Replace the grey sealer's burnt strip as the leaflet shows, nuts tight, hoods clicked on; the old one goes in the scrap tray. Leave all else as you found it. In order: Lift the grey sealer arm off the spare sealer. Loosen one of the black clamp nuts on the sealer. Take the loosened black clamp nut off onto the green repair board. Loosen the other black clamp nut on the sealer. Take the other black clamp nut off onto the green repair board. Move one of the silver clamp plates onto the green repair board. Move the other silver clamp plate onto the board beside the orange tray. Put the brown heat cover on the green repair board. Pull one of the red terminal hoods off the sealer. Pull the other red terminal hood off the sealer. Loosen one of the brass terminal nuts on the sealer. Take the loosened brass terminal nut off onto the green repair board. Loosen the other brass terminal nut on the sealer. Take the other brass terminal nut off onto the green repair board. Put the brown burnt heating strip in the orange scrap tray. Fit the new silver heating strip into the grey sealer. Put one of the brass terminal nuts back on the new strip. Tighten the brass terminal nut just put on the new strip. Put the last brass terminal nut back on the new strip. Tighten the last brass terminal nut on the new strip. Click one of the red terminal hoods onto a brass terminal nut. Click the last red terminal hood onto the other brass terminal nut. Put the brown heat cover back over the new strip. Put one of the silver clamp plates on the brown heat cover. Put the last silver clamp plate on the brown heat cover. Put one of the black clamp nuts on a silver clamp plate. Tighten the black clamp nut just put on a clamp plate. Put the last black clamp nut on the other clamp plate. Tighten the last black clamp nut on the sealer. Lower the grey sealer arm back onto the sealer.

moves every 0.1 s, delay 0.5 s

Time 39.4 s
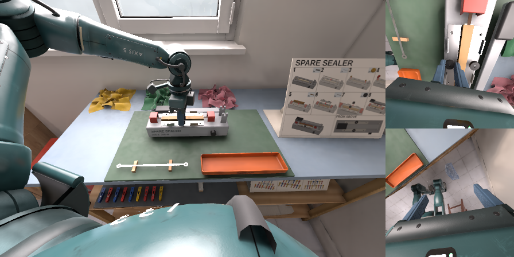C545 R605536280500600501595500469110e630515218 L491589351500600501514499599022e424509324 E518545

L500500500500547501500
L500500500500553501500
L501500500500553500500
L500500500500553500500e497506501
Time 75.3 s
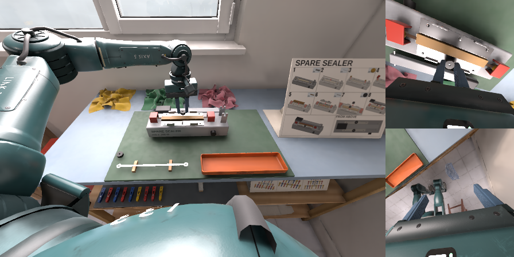C545 R605536280500600501595500469110e630515218 L491589366500600500404500474022e425525329 E518545

L500500500500444500500e502492499
L500500500500444499500
L500500500500443499500
L500500500500443500500
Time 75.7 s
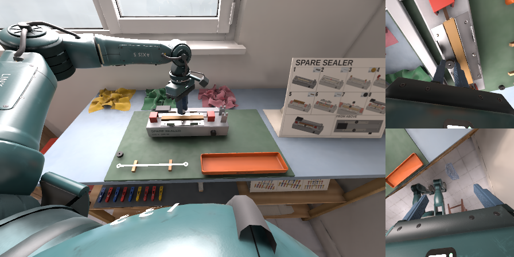C545 R605536280500600501595500469110e630515218 L491588366500600500454500411022e425523329 E518545

L501500500500444500500
L501500500500444500500e504493499
L500500500500444499500
R500500500 L500500500500448499500
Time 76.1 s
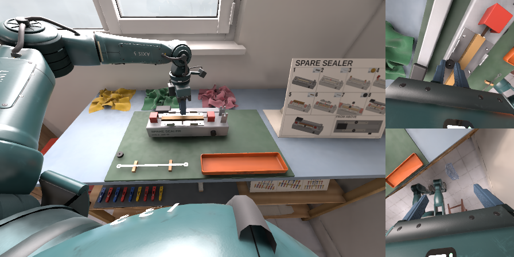C545 R605536280500600501595500469110e630515218 L491589366500600500535500406022e426521329 E518545

L500500500500451499500e503493499
L501500500500454500500
L501500500500455500500
L500500500500454499500
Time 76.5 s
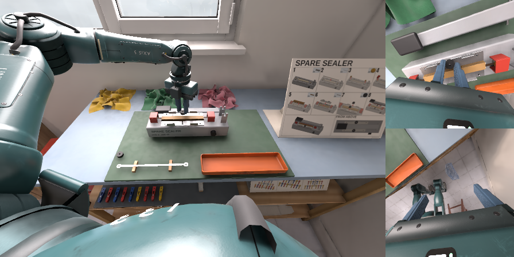C545 R605536280500600501595500469110e630515218 L491589366500600501593501462022e427518328 E518545

L500500500500455499500
L500500500500454499500e504492498
L501500500500454500500
L501500500500455500500
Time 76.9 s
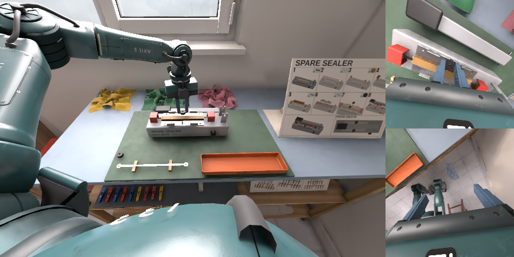C545 R605536280500600501595500469110e630515218 L491589366499600501591500542022e428515328 E518545

L500500500500457499500
L500500500500473499500
L500500500500490500500
hold
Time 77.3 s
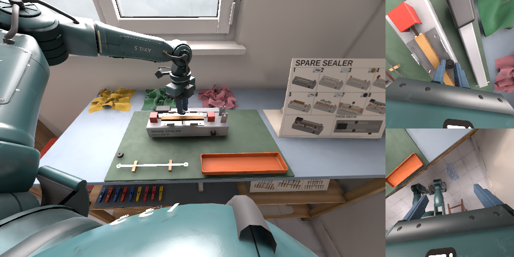C545 R605536280500600501595500469110e630515218 L491588366500600500553500585022e429513327 E518545

L501500500500500500500
L501500500500500500510
L501500500500500500507
L500500500
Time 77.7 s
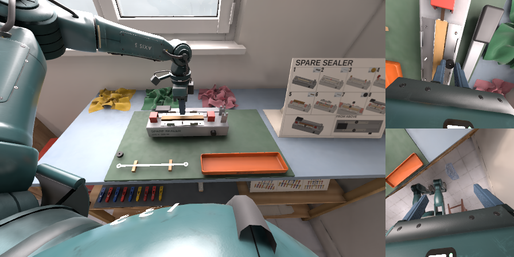C545 R605536280500600501595500469110e630515218 L491588366500600500499500600022e430511327 E518545

hold
L499500500500504500500
L500500500500523500500
L500500500500544500500
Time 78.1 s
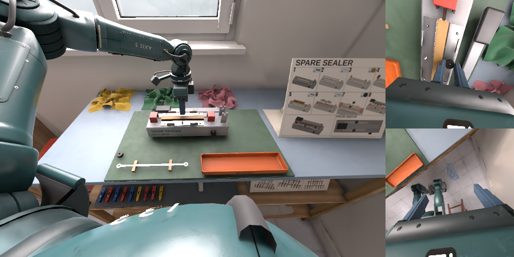C545 R605536280500600501595500469110e630515218 L491588366500600500498500600024e430511327 E518545

L500500500500554500500
L500500500500556500500
L500500500501557501500e497505501
L500500500501557501500
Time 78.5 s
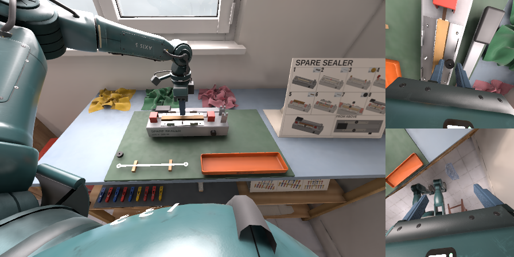C545 R605536280500600501595500469110e630515218 L491588366500600500500500600029e430511327 E518545

L500500500500557500500
L500501500500557500500
L500500500500557500500
L500500500500557501500e499504501
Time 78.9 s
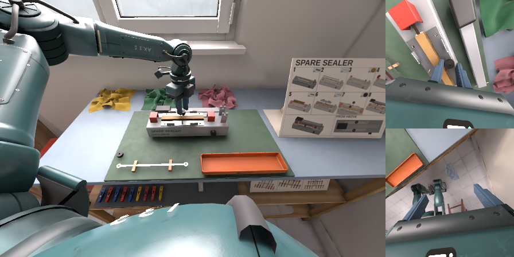C545 R605536280500600501595500469110e630515218 L491588366500600500566500575029e428514328 E518545

L500500500500556501500
L500500500500557501500
L500500500500557500500
L500500500500556500500e498503500
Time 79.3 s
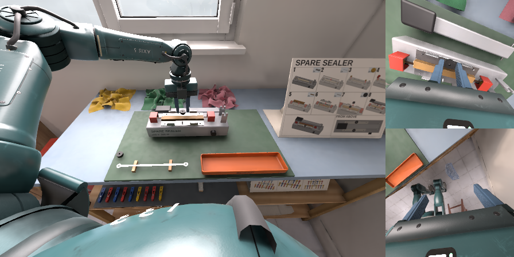C545 R605536280500600501595500469110e630515218 L491588366500600501600500502029e427517328 E518545

L500501500500557500500
L500500500500557500500
L500500500500556500500
L500500500500556501500
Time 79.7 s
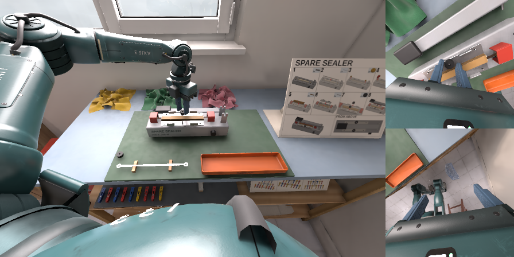C545 R605536280500600501595500469110e630515218 L491588366500600500569501427029e426520329 E518545

L500500500500556501500e501502501
L500500500500557500500
L500500500500556500500
L500500500500557501500
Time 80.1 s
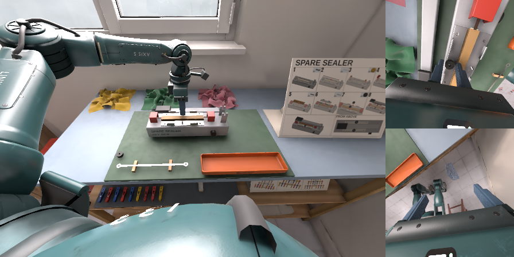C545 R605536280500600501595500469110e630515218 L491588366500600500492500400029e425522329 E518545

L500500500500557501500
L500500500500553500500e500501500
L500500500500534500500
L500500500500513500500
